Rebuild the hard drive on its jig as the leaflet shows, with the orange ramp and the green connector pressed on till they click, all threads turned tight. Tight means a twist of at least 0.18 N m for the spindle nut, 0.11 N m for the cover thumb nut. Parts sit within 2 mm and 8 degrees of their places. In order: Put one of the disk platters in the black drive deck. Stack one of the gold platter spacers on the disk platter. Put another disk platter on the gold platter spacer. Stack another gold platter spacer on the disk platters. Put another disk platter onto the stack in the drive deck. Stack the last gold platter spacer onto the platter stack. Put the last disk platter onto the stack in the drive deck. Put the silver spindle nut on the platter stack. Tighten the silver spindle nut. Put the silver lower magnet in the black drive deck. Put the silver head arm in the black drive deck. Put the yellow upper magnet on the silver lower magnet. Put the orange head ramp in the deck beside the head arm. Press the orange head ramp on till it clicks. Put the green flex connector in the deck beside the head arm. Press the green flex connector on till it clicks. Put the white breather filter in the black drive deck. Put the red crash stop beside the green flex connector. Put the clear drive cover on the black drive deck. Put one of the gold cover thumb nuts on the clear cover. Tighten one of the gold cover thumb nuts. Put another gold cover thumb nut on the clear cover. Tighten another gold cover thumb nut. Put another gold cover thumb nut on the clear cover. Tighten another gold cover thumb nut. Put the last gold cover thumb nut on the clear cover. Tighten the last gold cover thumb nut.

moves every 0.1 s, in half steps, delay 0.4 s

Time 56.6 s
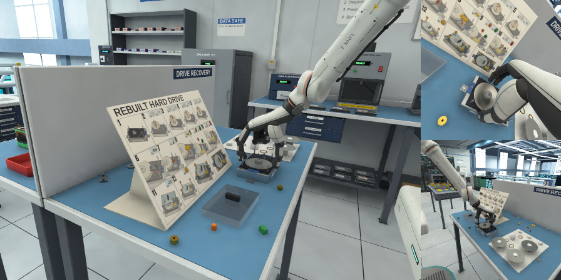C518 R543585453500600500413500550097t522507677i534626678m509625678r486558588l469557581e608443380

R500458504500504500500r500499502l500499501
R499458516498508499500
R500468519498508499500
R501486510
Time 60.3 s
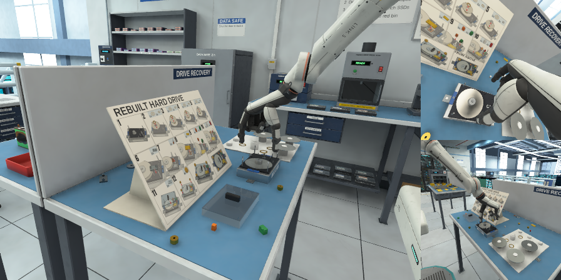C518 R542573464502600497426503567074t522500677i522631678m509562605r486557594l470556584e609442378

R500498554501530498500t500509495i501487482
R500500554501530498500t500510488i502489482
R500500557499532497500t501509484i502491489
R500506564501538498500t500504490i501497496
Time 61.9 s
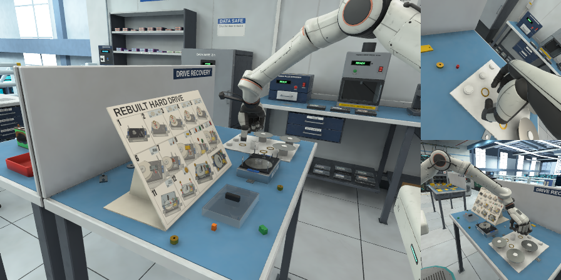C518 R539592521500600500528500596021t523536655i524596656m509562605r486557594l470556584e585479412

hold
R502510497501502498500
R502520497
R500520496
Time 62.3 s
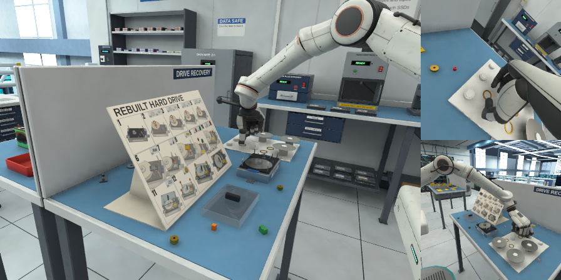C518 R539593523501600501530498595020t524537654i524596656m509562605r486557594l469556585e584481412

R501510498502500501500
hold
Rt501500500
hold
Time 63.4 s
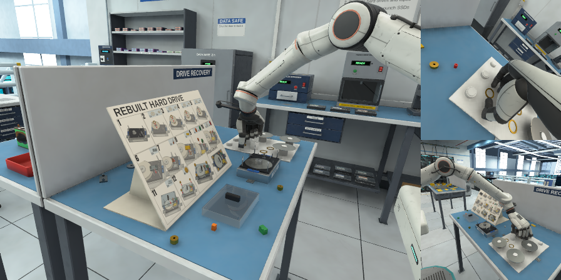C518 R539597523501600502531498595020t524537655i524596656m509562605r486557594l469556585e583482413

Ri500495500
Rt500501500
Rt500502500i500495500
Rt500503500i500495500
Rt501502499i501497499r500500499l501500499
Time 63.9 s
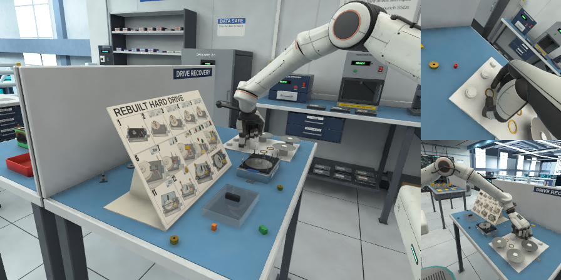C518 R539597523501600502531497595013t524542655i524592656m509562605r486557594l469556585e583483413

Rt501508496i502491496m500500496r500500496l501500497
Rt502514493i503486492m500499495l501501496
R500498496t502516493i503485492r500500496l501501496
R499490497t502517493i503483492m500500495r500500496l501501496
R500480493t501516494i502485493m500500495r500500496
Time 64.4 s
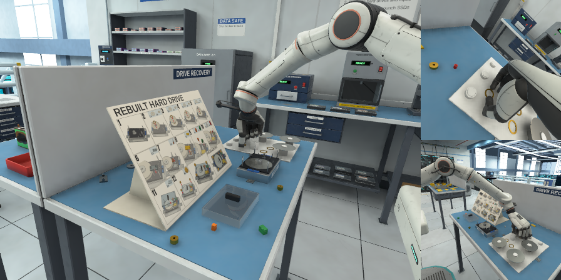C518 R539597523501600503531497595011t524542655i525588657m509562605r486557593l470556584e583482413

R501474487t501511496i501489495r500501496l500501497
R500472474t501508497i501492497m500500496r500501496l500501497
R500472462m500500496r500501496l500501497
R499468448m500500496r500501496l500501497
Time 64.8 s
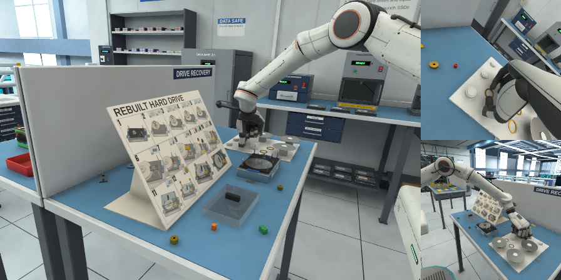C518 R539596523501600502531497595011t525542655i526588657m509561598r486557588l470557579e584481412

R501464434497502501500m500501497l500501497
R501462423t501510496i502490495m500502498r499502498
R503462412t501512495i502489494m500502498r499502498
R504464403497502498500t501513495i502487494m500502498
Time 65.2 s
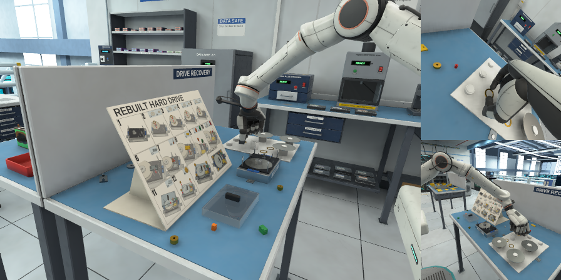C518 R539592518501600503531497595011t524542655i525588657m509561594r486558584l470558576e584476409

R505468402t501515494i502486493r500502499
R505474402t502517493i503484492
R508480399497502501500
R509488398
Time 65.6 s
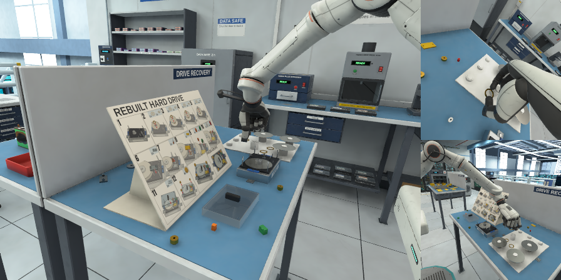C518 R539584502500600502532498595012t525542655i525588657m509563590r486560580l469559573e587463399

R509496398498502499500
R509502402
R510506408
R510512424498502499500
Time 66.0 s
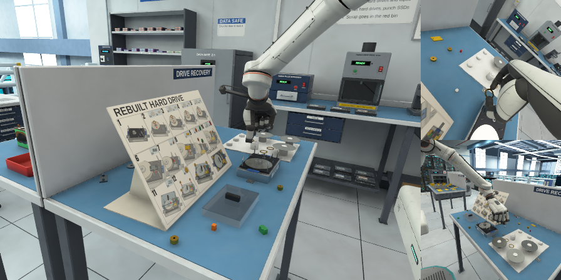C518 R541578481500600502533498594012t524542655i525588657m509564589r486561580l469559573e591452386

R508520446
R505526470
R502530489t502516493i503485492
R501524498498500499500t501511495i502489495m500500499r499501499l500501499
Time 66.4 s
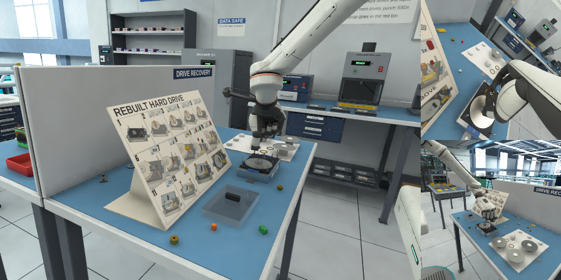C518 R543578460500600503534497594012t524542655i525588657m509564589r486561580l469559573e595445375

Rt500508497i501492497
R503500499t501508497
hold
Rm500500501
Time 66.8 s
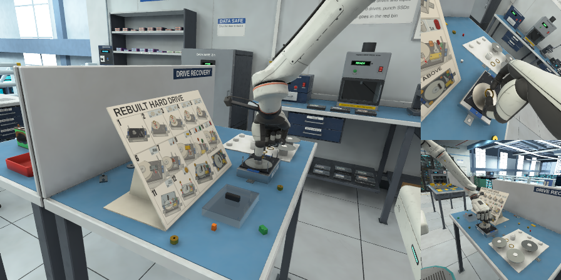C518 R544583452501600503535497594012t524542655i525588657m509564589r486561580l469559573e593445373

hold
hold
hold
R502500501
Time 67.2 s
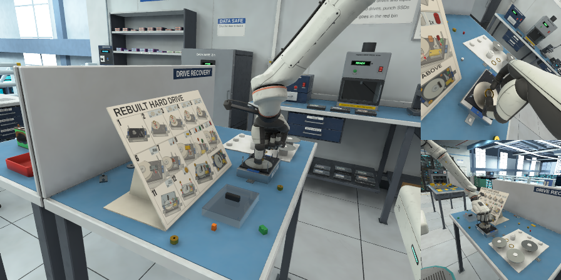C518 R544585452501600502535497594012t524542655i525588657m509564588r485562579l468560572e592446374

R502502504
R503500502502500501500
R503500499
R501502498
R501506498
R501506498
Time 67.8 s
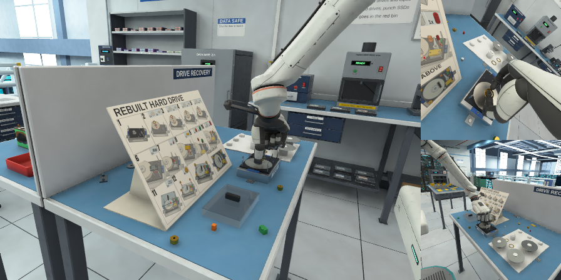C518 R544585453501600502535497594012t524542655i525588657m509564589r485562579l468560572e592446374

R501508498
R501508498
R500508500
hold
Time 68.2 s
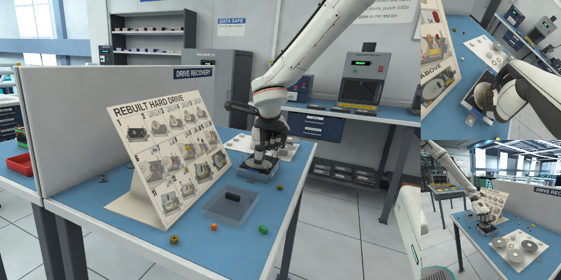C518 R544586453501600503535497594012t524542655i525588657m509564589r485562579l468560572e592446375

R503500499
Rt501509496i502491495l501499500
Rt501508497i502492496
hold
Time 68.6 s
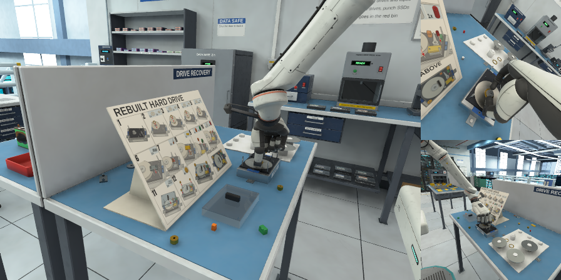C518 R544588453501600503535497594012t524542655i525588657m509564589r485562579l468560572e591447375

hold
hold
Rt501506498i501494497
Rt500502499i500498499
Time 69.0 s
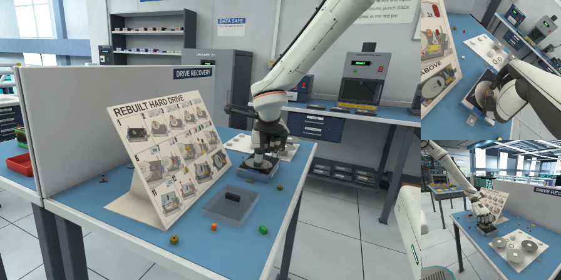C518 R544588453501600503535497594012t524542655i525588657m509564589r485562579l469559572e591447375

Rt500499500i500501500l500500501
Rt500498500i500502500l500500501
Rt500497500i500503500l501500500
Rt500496500i499505500m500499505r500499502l501499502
Rt500499500m500499508r501497508l502496505
Rm500499508r500498505l501496508
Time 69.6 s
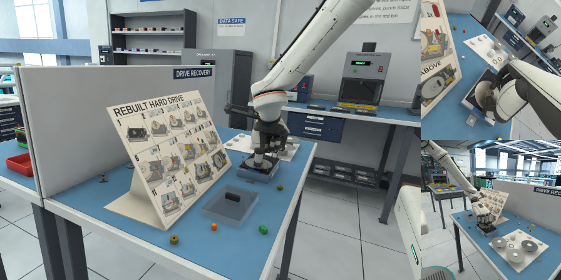C518 R544588453501600503535497594013t524542655i525588657m509564589r485562579l469559572e591447375

Rm500500509r500498508l501497505
Ri500500499m500499508r500500505l501500506
Rm500499506l501501504
Rm500499503r500500503l501501504
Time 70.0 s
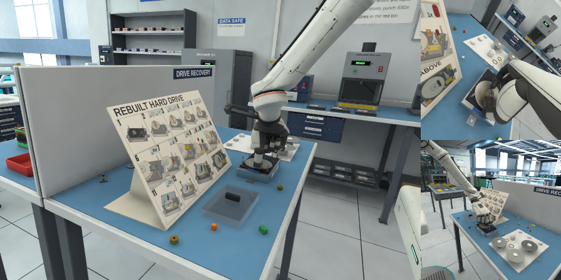C518 R544588453501600503535497594018t524539655i525593657m509563594r486560582l469558574e591447375

R500496500
R500486500m500500501r500499502
R501476498r500499502
R502464497
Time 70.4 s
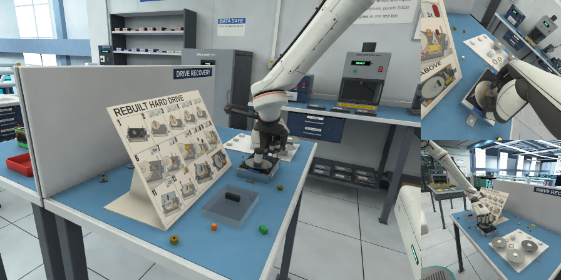C518 R544588453501600503535497594017t524539655i524594656m509562604r486559590l470556583e591447375

R504456500498498499500r500499501
R514448516494488501500
R524446529492480502500
R520464522494486501500
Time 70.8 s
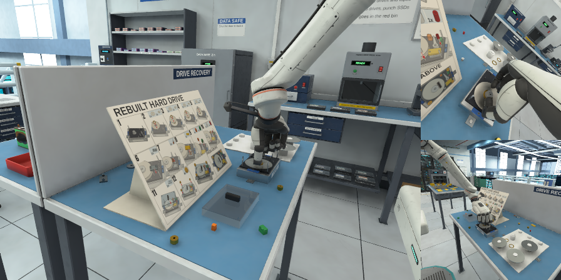C518 R544586453501600503535497594017t524540655i524594656m509561605r486558593l470556584e592446374

R507486507
hold
hold
Ri500500501
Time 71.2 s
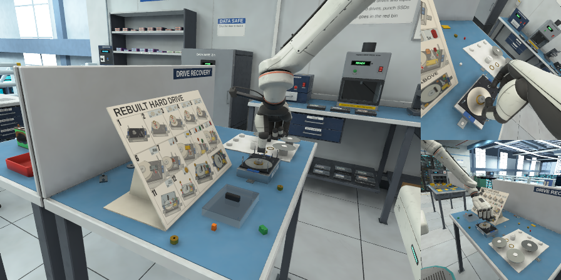C518 R546575456500600500527500596017t524540655i524594656m509561605r486557594l470556584e600442371

Rt500496505i499506508m499500506
Rt500482517i499522519m498507532
Rt500464522i502540520m497540562
Rt499458515i505541511m499575562
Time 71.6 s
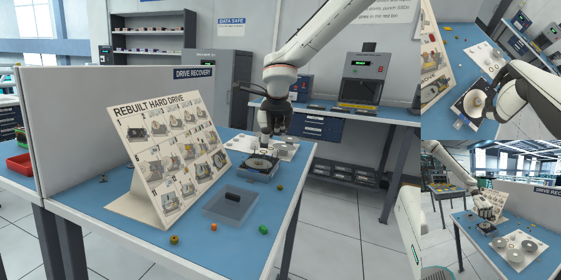C518 R547574457500600499525501597017t524540655i524594656m509561605r486557594l470556584e601441371

Rt497464503i509528501m502571537
Ri508510499m503548509
Rt498491498i505506499m502521500
hold
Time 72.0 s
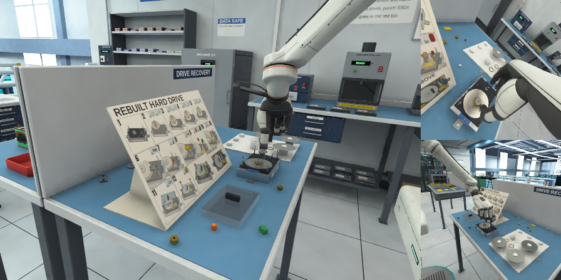C518 R547574457500600499525501597071t524512676i525628678m507582657r486557594l470556584e601441371

hold
R518496521497484501500t500505501i500494501m500497500
R534494544494470501500t500510501i500488501m500491500
R544494558494464501500t500515501i500486501m500488500
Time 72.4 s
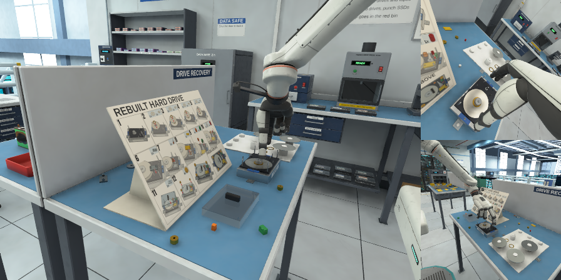C518 R547574457500600499525501597136t521485675i534648677m509647678r486557594l470556584e601441371

R545494561494460501500t500513500i500489500m500488500
R542494554496462500500t500505500i500496500m500488500
R535496543500472500500t500504500i500496500m500495500
R527498536502478501500t500503500i500501500m500501500
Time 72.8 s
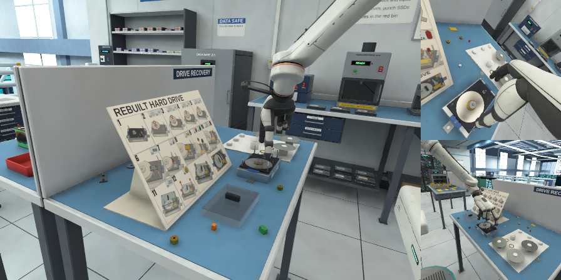C518 R551574463500600496511504599127t521492676i533639678m509643678r486557594l470556584e604441372

R527498533500478500500t500511501i500497501m500499500r500500499l500500499
R527498533500476500500t500501500i500498500m500497500r500500501l500499500
R527500533500478500500t500508501i500496500m500495500r500500499l500500499
R524502529502480501500t500496499i500503499m500499500r500500501l500500501
